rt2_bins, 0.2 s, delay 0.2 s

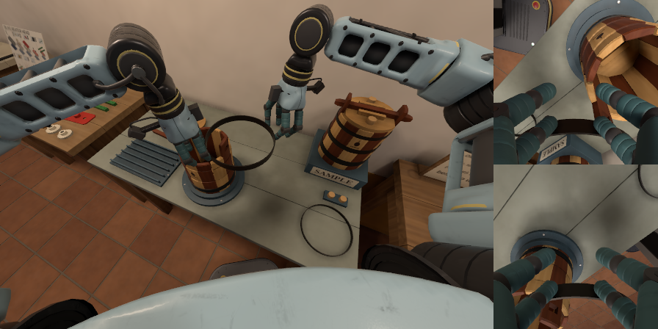R 459 -151 308, -4 13 -99, -97 -24 1, 36, tips 18 -26 131, 19 26 131, -19 26 131, -19 -26 131. L 406 72 309, 3 -14 -99, 97 24 0, 36, tips 19 26 131, 19 -26 131, -19 -26 131, -19 26 131. Base. Head -9 55. Camera 126 -11 632, 56 -8 -82, -15 -99 0

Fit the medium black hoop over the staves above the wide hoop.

0 146 154 128 132 128 128 171 128 128 128 128 128 128 128 127 128 128 128 128 146 154 128 123 127 127 174 128 128 128 128 128 128 128 128 128 128 128 128 128 128 128 128 128
